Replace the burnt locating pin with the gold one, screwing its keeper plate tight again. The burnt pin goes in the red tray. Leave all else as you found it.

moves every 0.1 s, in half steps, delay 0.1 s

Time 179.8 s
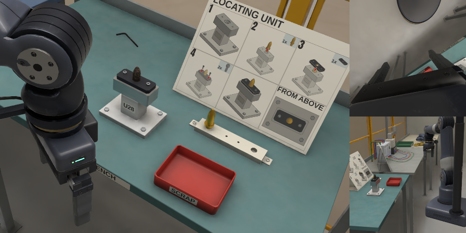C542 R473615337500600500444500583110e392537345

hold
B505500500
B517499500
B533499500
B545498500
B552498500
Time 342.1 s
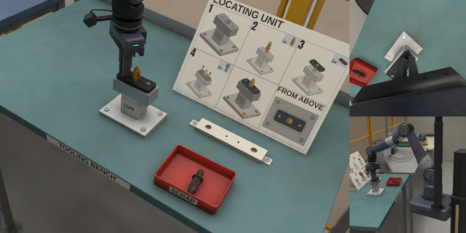C542 R485649453500600500477500597008e435550400

R502500501502620501500
R502500501500622500500
R502500501500620500500
R502500501501620498500
R500500500501620498500
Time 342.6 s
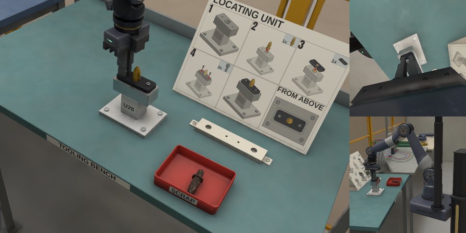C542 R485649453500600500578500563008e435550400

R500500500500620500500
R501500498500618500500
R501500498500618500500
R500500500500610500510
R500500500500568500506
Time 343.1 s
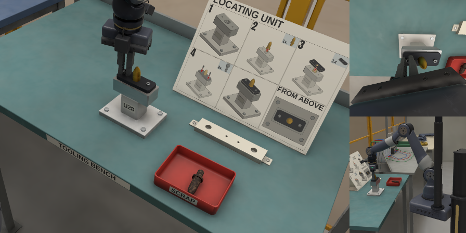C542 R485649454500600500588500453014e435550400

R498500499500524500500
hold
R499498497500492500500
R499498497500450500500
R499498497501404498500
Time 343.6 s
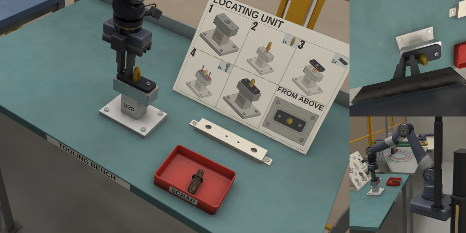C542 R485649454500600500596500472014e435550400

R499500497501386498500
R499498497500382500500
R501498498500382500500
R501498498500380500500
R498498499500380500500
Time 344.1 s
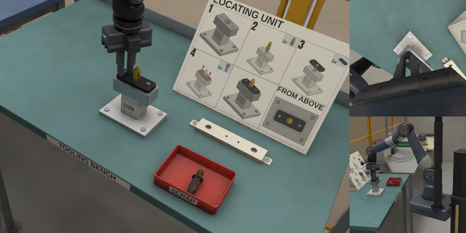C542 R485649454500600500567500574014e435550400

R498498499500382500500
R499500497500380500500
R499500497500382500500
R499498497500382500500
R499498497500380500500
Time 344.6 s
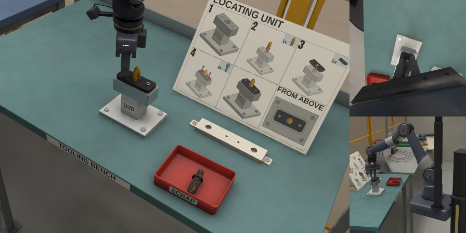C542 R485649454500600500461500592014e435550400

R499498497500382500500
R498498499500382500500
R500498500500380500500
R501498498501380498500
R499500497501382498500
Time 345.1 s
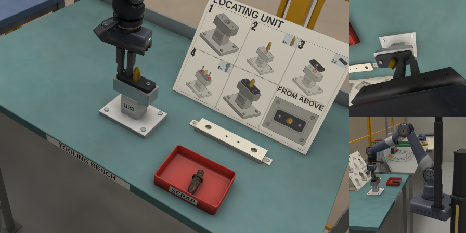C542 R485649454501600500400500505014e435550400

R499498497500380500500
R498498499500382500500
R499498497500382500500
R499498497500382500500
R499498497501382498500
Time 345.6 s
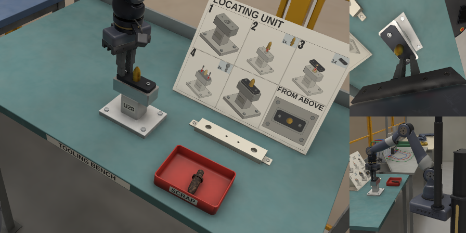C542 R485649454500600500452500412014e435550400

R499500497501382498500
R499498497500382500500
R500498500500382500500
R500498500501388498485
R499500497501432498500
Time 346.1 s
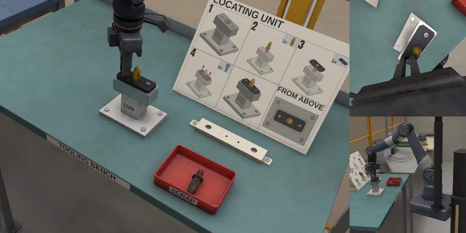C542 R485649453500600500553500415009e435550400

R499498497500476500500
hold
hold
hold
R498498499500550500500
R498498499500600500500
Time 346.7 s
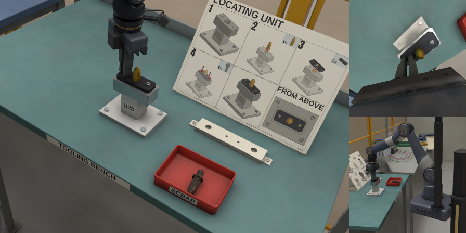C542 R485649453500600500544500410008e435550400

R498498499500618500500
R497498501500620500500
R497498501502620501500
R497500501502620501500
R499500502502620501500
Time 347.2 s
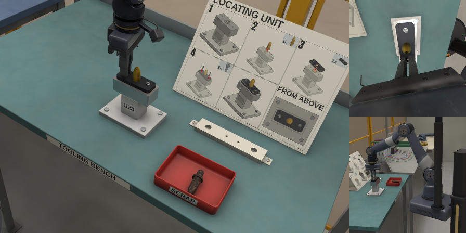C542 R485649453500600500448500415008e435549400

R499500502500620500500
R499500502502622501500
R499500502502620501500
R499500502502620501500
R501500503502620501500
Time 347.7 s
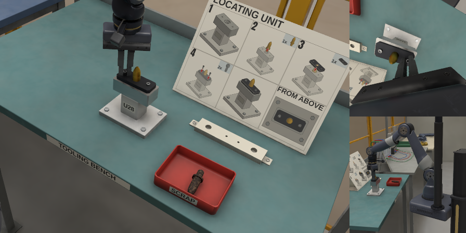C542 R485649453500600500401500510008e435549400

R501500503502620501500
R501500503500620500500
R501500503500620500500
R501500503503620499500
R502500501503618499500
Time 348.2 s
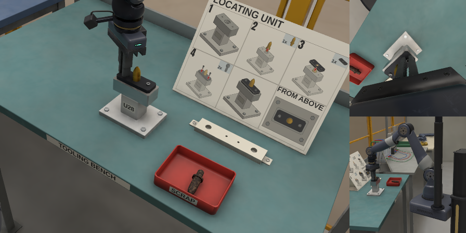C542 R485649453500600500478500598008e435550400

R502500501500618500500
R502500501500622500500
R502500501501620498500
R503500499501620498500
R503500499500620500500
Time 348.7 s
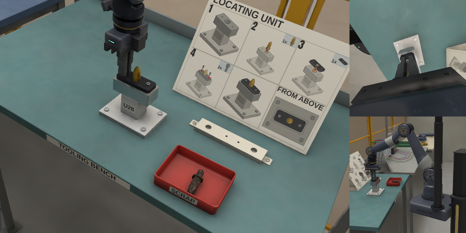C542 R485649453500600500570500571008e435550400

R501500498500620500500
R501500498501618498500
R501500498501618498500
R501500498500612500510
R498500499500568500507
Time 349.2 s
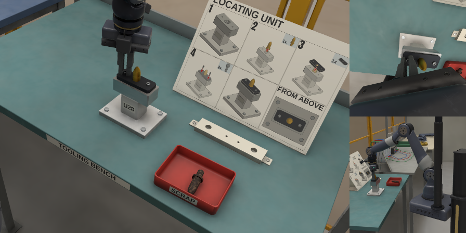C542 R485649454500600500594500467008e435550400

R498500499500524500500
hold
R499498497500490500500
R499498497500448500500
R499498497501406498500
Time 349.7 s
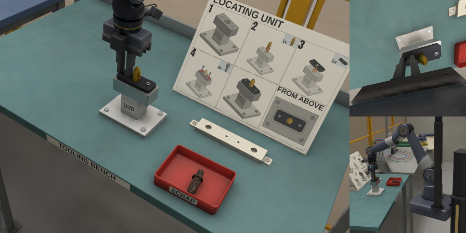C542 R485649454500600500593500463015e435550400

R501498498501386498500
R501498498500382500500
R498500499500380500500
R498500499500382500500
R499498497500384500500
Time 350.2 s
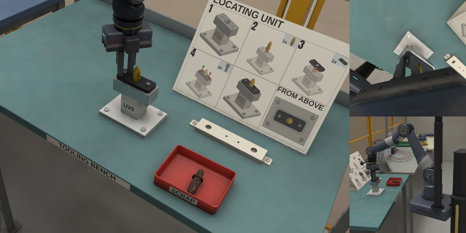C542 R485649454500600500574499567015e435550400

R499498497500382500500
R499498497500380500500
R499498497500382500500
R501498498500382500500
R501498498500380500500
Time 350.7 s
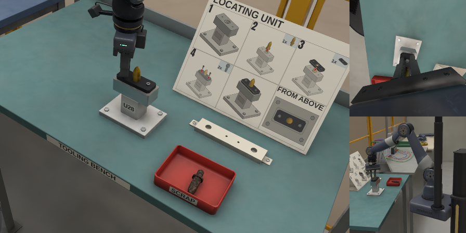C542 R485649454500600500483500599015e435550400

R498500499500382500500
R498500499500382500500
R499498497501380498500
R499498497501382498500
R499498497500382500500
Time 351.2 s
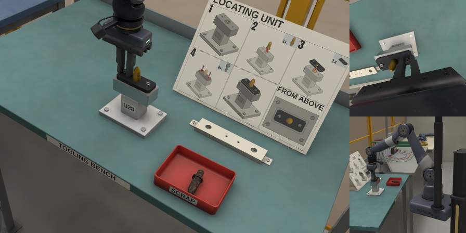C542 R485649454500600501401500516015e435549400

R498498499500382500500
R499498497500380500500
R499498497501380498500
R501500498501380498500
R499498497500382500500
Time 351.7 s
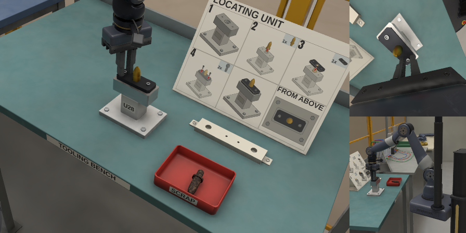C542 R485649454500600501443501418015e435550400

R499498497500382500500
R498498499501380498500
R498498499501380498500
R499498497500390500485
R501498498500432500500
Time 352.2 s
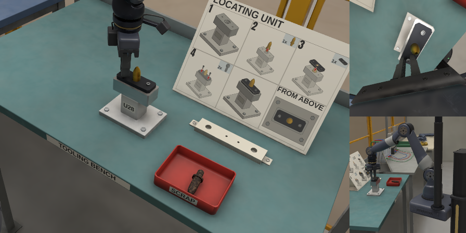C542 R485649454500600500539500408015e435550400

R501500498500476500500
hold
hold
hold
R498500499501552498500
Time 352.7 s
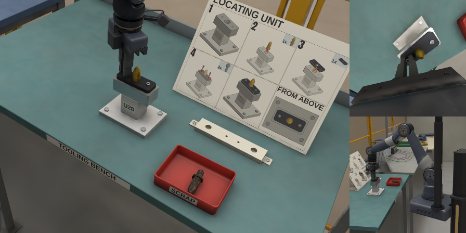C542 R485649453500600500557500418009e435550400

R498500499501602498500
R498500499500618500500
R498500499502618501500
R497500501502618501500
R499500502502620501500
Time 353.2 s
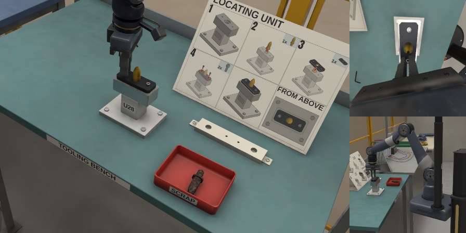C542 R485649453501600500448501415009e435549400

R499500502501620503500
R499500502501620503500
R499500502502618501500
R499500502500618500500
R499500502500618500500
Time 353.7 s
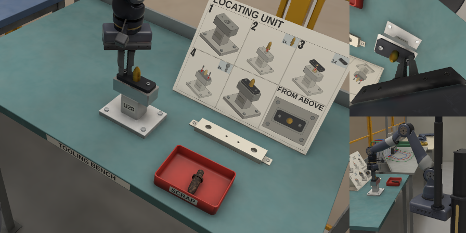C542 R485649453500600500400500499009e435550400

R501500503502620501500
R501500503503620499500
R501500503501618498500
R501500503500618500500
R502500501502620501500
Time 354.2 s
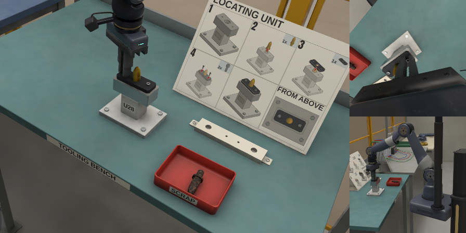C542 R485649453500600499457500590009e435550400

R502500501503618499500
R502500501501618498500
R502500501501618498500
R502500501500618500500
R502500501500620500500
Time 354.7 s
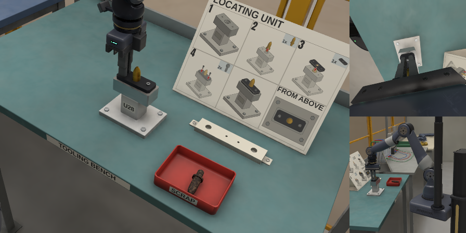C542 R485649453500600500571500571009e435550400

R500500500501618498500
R500500500501620498500
R500500500502620501500
R500500500502618501500
R500500500500610500510
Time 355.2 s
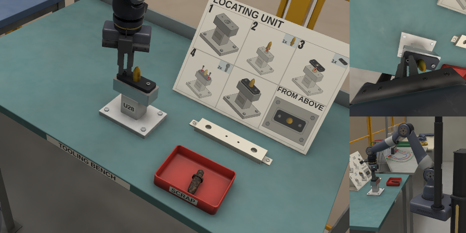C542 R485649453500600500597500477009e435550400

R500500500500568500506
R499500497500522500500
hold
R499498497500492500500
R499498497500450500500
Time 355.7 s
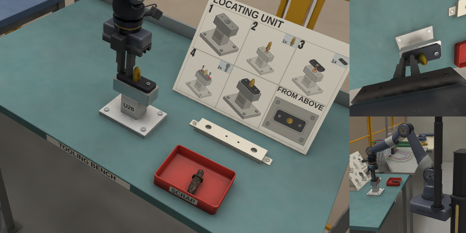C542 R485649454500600500587500451015e435550400

R499500497501406498500
R498500499501386498500
R498498499500382500500
R501498498500380500500
R501498498500380500500
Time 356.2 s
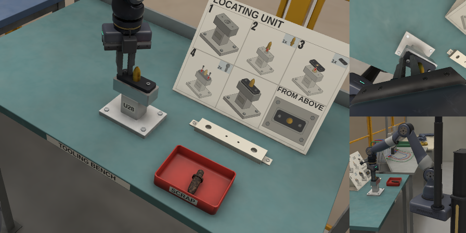C542 R485649454500600500582500558015e435550400

R499498497500380500500
R499498497500382500500
R499498497500380500500
R499500497501382498500
R498500499501382498500
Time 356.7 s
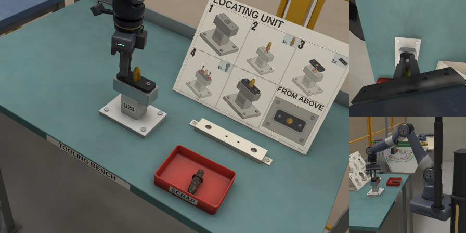C542 R485649454500600500495500600015e435550400

R498498499500380500500
R501498498500382500500
R501498498500382500500
R499498497500380500500
R499498497500382500500
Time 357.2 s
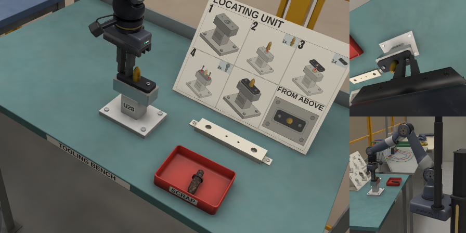C542 R485649454500600500404500527015e435550400

R499498497501382498500
R498500499501382498500
R498498499501382498500
R499498497500382500500
R499498497498382499500
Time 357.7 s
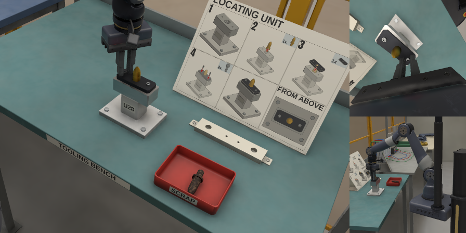C542 R485649454500600501426500433015e435550400

R501500498501382498500
R499498497501380498500
R499498497500380500500
R498498499500380500500
R498500499500390500485
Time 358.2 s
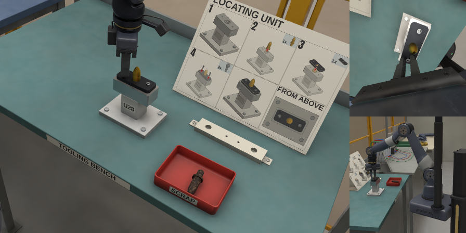C542 R485649454500600500529500404015e435550400

R499498497501432498500
hold
R500498500500496500500
hold
hold
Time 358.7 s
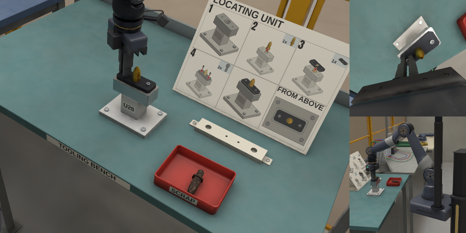C542 R485649453500600500557500418008e435550400

R500498500502552501500
R500498500502602501500
R500498500500618500500
R500498500500620500500
R500498500500620500500
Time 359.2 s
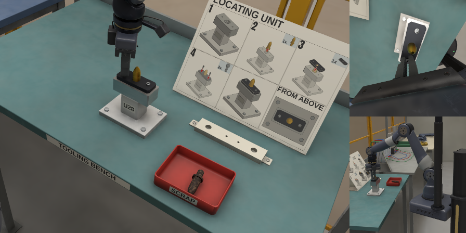C542 R485649453500600500468500405008e435550400

R499498502500620500500
R499498502500620500500
R499498502500622500500
R499498502500620500500
R499498502501622498500
